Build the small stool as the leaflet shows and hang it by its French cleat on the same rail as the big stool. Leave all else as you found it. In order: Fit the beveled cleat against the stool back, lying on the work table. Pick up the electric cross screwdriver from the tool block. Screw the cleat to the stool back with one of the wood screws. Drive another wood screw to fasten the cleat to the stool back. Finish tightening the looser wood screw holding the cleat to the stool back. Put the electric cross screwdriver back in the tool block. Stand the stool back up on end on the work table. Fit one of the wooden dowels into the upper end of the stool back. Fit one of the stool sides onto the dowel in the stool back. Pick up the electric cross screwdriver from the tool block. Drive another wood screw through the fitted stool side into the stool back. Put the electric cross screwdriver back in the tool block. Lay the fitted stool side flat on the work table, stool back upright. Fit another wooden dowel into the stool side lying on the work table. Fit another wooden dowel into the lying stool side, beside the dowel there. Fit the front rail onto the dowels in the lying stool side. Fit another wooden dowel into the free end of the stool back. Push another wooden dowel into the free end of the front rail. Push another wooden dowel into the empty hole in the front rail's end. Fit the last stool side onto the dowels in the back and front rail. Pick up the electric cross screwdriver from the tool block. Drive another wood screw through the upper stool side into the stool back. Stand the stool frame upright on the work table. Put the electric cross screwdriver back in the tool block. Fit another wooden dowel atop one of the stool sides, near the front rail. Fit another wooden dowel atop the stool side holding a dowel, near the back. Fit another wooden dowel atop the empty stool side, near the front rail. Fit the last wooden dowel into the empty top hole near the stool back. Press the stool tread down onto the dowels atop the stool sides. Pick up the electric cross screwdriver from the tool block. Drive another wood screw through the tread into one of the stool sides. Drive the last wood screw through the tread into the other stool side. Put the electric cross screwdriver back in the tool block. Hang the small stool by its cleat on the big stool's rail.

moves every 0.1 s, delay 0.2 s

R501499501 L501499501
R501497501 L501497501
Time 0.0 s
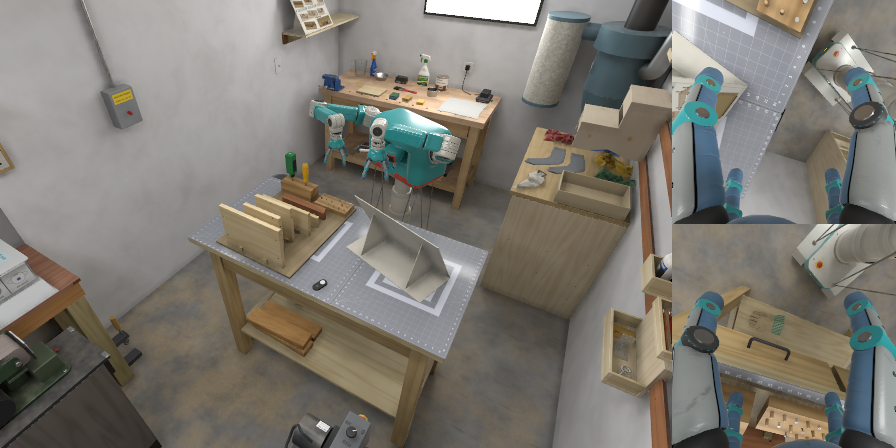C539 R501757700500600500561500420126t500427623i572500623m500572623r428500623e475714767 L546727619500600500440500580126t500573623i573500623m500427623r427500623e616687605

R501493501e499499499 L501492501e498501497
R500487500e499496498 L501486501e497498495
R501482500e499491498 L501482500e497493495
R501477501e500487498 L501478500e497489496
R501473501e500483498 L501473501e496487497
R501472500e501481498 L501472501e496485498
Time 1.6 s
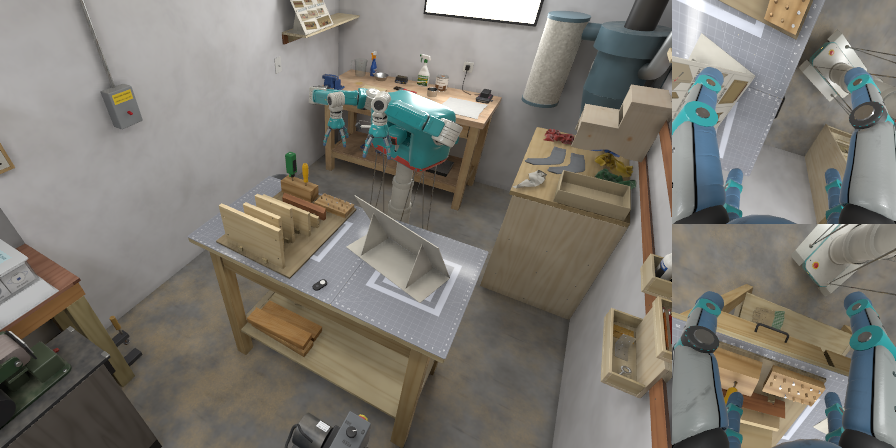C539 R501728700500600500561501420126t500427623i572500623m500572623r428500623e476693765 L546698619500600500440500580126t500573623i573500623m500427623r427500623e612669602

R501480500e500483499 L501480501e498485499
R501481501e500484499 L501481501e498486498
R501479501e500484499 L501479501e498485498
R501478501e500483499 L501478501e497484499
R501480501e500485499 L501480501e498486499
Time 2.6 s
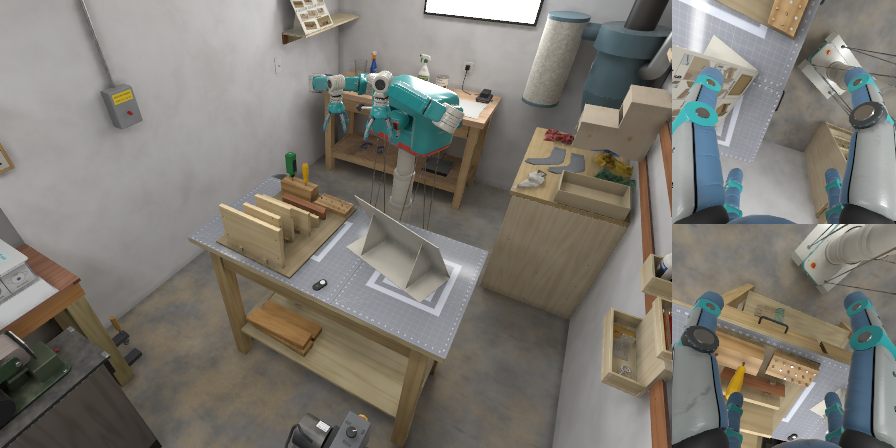C539 R501709700500600500561500420126t500427623i572500623m500572623r428500623e475677764 L546679619500600500440500580126t500573623i573500623m500427623r427500623e610654600

hold
hold
B500500499
B502500496
B504500490
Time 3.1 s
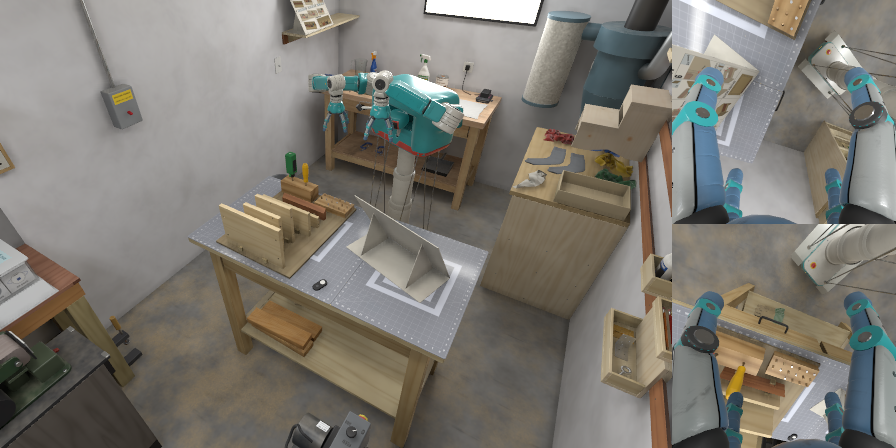C539 R501709700500600500561500420126t500427623i572500623m500572623r428500623e475677764 L546679619500600500440500580126t500573623i573500623m500427623r427500623e610654600

B507500483
B509499477
B511498473
L500499501 B514497470
B517496467
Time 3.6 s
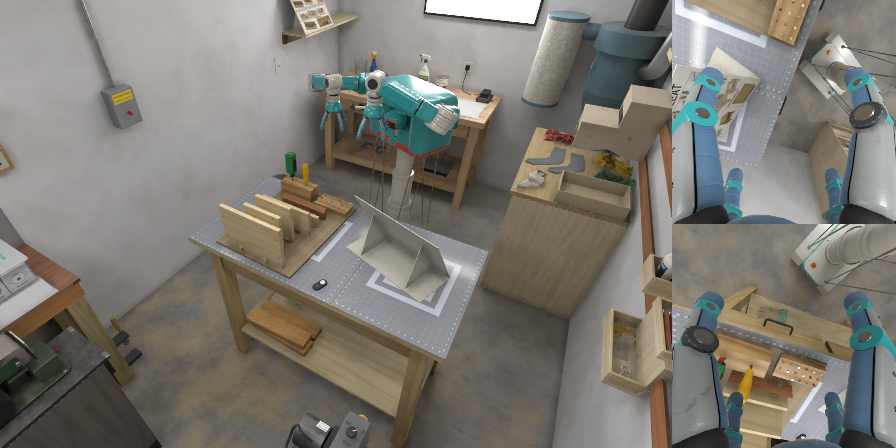C539 R498709703500600500556500417126t500427623i572500623m500572623r428500623e475677768 L538679619500600500445500583126t500573623i573500623m500427623r427500623e602654598

R498499500 B519495464
B521494461
B523492461
B525490464
B528488462
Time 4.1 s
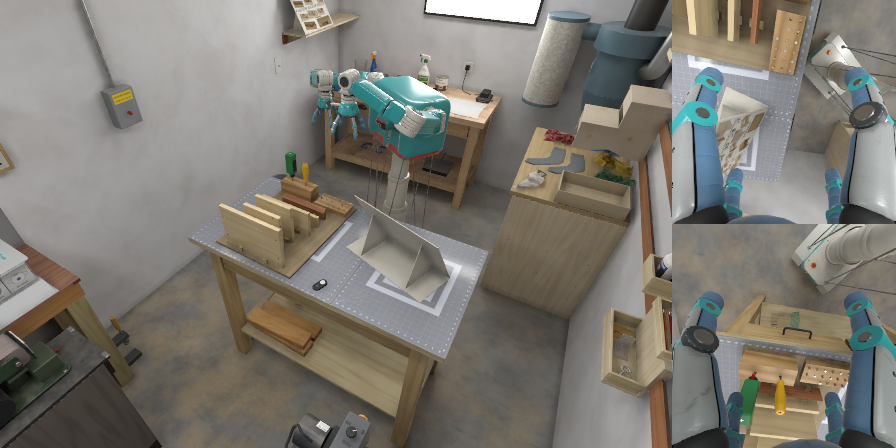C539 R487708716500600500540500408126t500427623i572500623m500572623r428500623e477677783 L511679626500600500461500592126t500573623i573500623m500427623r427500623e572654593

B530487458
L499499501 B532485453
B534483450
B535481447
R500499501 B536479444
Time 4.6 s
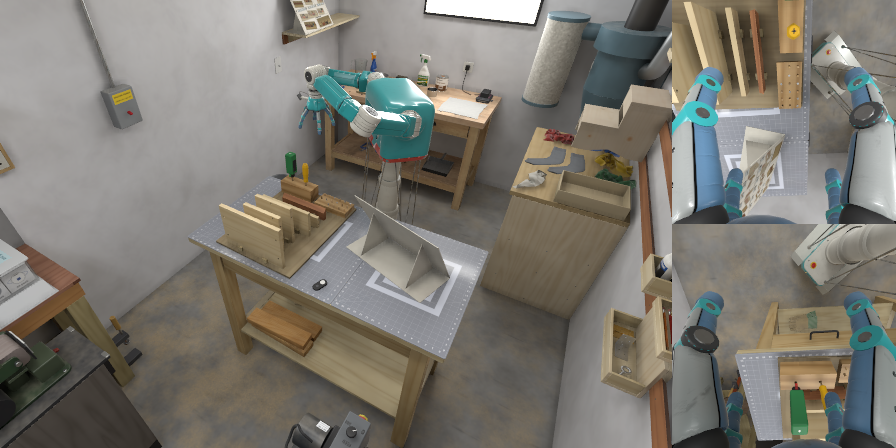C539 R474708733500600500517500402126t500427623i572500623m500572623r428500623e480677800 L477679640500600500483500599126t500573623i573500623m500427623r427500623e529654594

B536477442
B537475441
B538473440
L500499501 B538471438
B538469437
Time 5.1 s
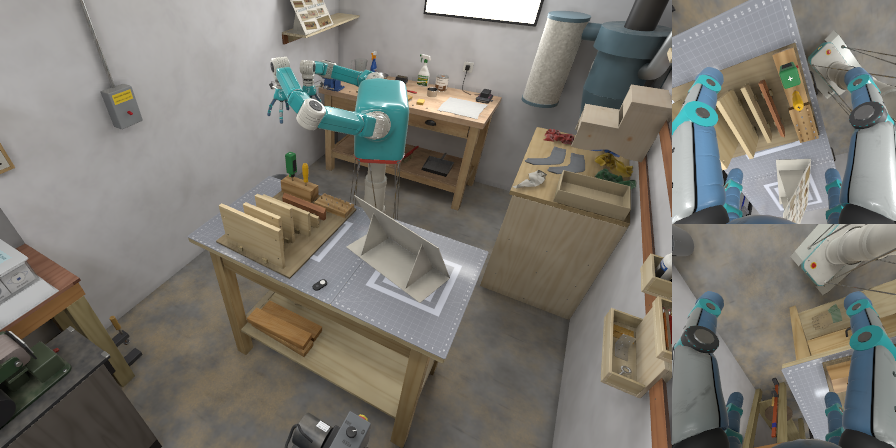C539 R463708759500600500488500401126t500427623i572500623m500572623r428500623e488677821 L439679669500600500513500599126t500573623i573500623m500427623r427500623e477654609

R501499501 B539466437
L501498501 B539464437
B537461437
B537459438
B537456440
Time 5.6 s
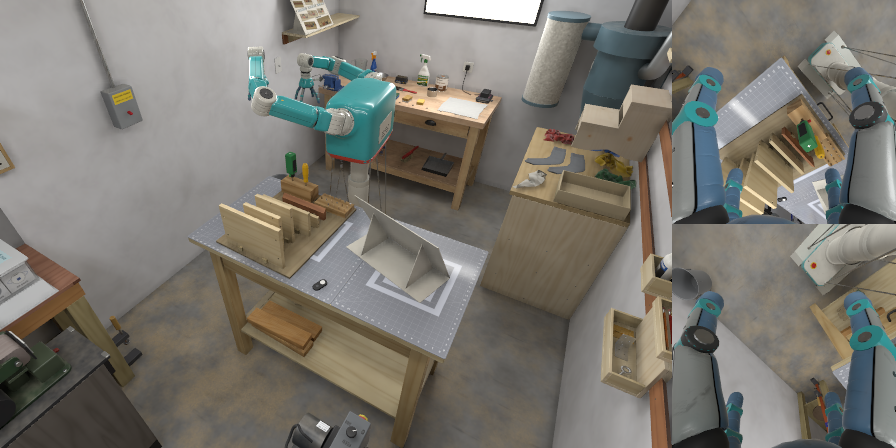C539 R459709788500600500458500409126t500427623i572500623m500572623r428500623e502677840 L407679711500600500543500590126t500573623i573500623m500427623r427500623e425654642

B536453441
B534451441
B534449444
L503498499 B535446448
B535443452
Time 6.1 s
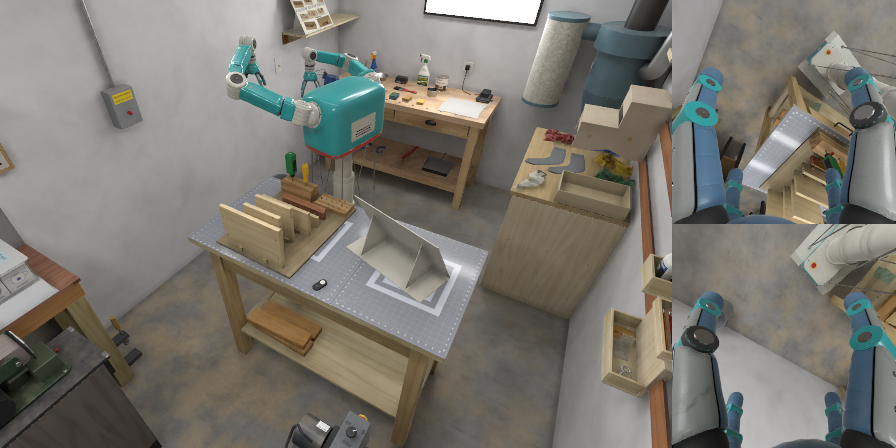C539 R464709817500600500432500426126t500427623i572500623m500572623r428500623e521677852 L391679759500600500568500573126t500573623i573500623m500427623r427500623e387654687

B536442453
B537440456
B536438459
B534437463
B531436468
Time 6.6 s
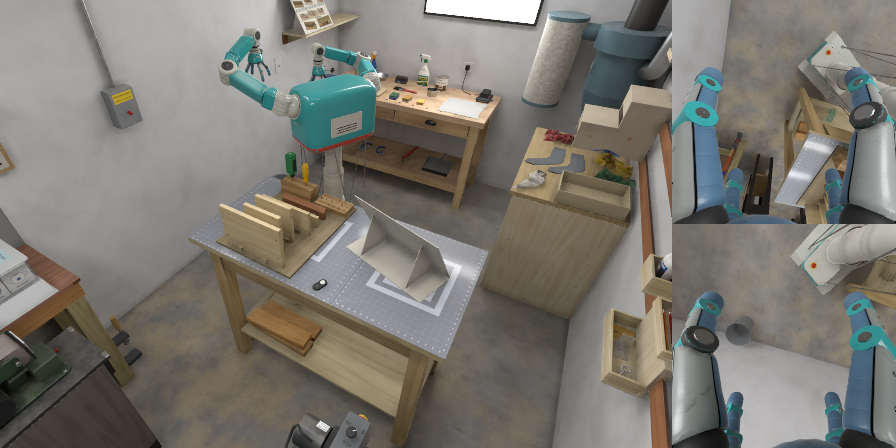C539 R475709838500600500416500446126t500427623i572500623m500572623r428500623e539677858 L390679800500600500585500553126t500573623i573500623m500427623r427500623e367654734

B529434474
B527433479
R500499500 L500499499 B524432483
B520431487
B517430493
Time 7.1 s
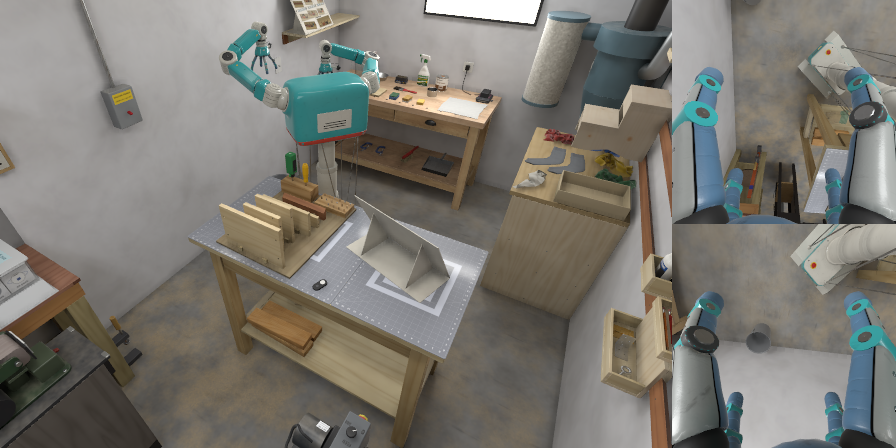C539 R485709854500600500407500463126t500427623i572500623m500572623r428500623e553677861 L395679832500600500593500536126t500573623i573500623m500427623r427500623e360654773

B515428499
B512427504
B509427509
B505426515
L500498497
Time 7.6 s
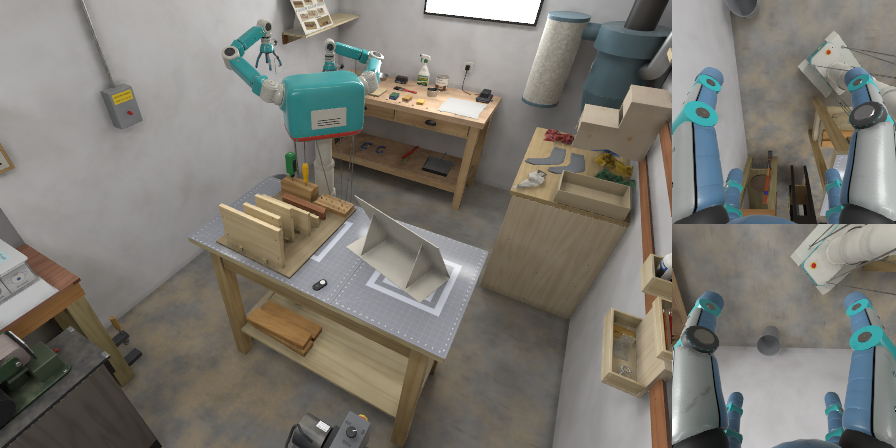C539 R491709861500600500404500472126t500427623i572500623m500572623r428500623e560677862 L399679848500600500596500528126t500573623i573500623m500427623r427500623e358654794

B500426514
B498430486
B500430487
B501430501
B503429526
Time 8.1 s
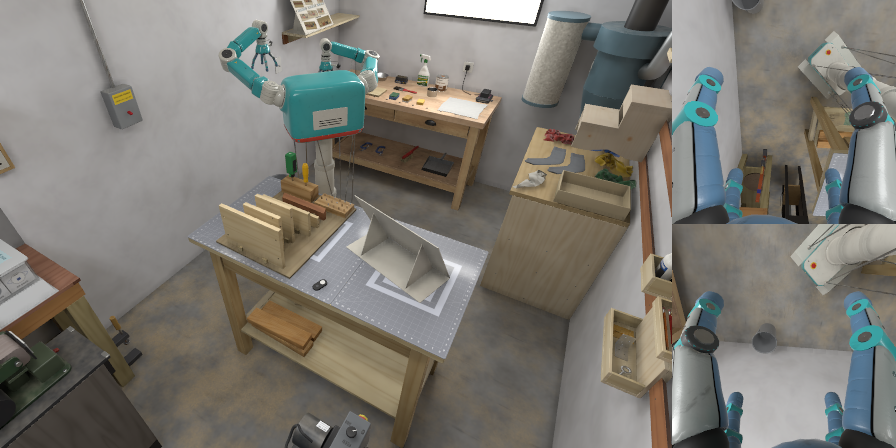C539 R486708860501600500406501467126t500427623i572500623m500572623r428500623e554677867 L395679842500600500595500533126t500573623i573500623m500427623r427500623e357654787

B502429537
B500431525
B498435506
B500436509
B502436520
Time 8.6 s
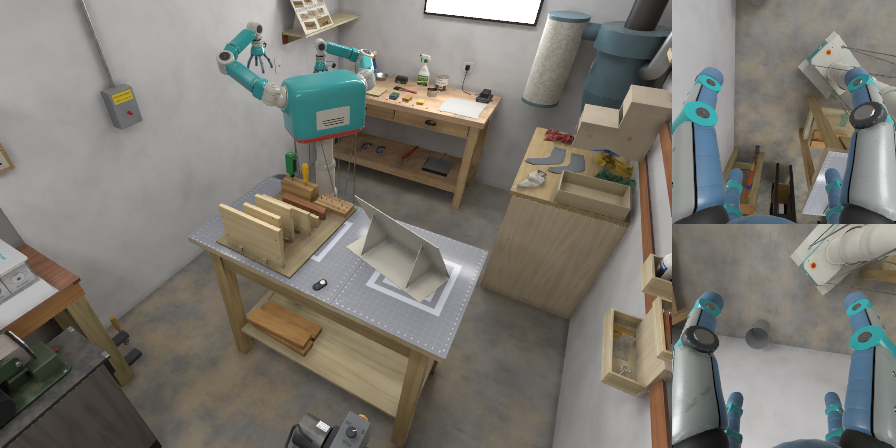C539 R477708860501600500410501457126t500427623i572500623m500572623r428500623e546677872 L388679833500600500591500542126t500573623i573500623m500427623r427500623e356654776

R497499499 B503437535
R497498497 L497499497 B503437551
B501439545
B500443527
B501445528
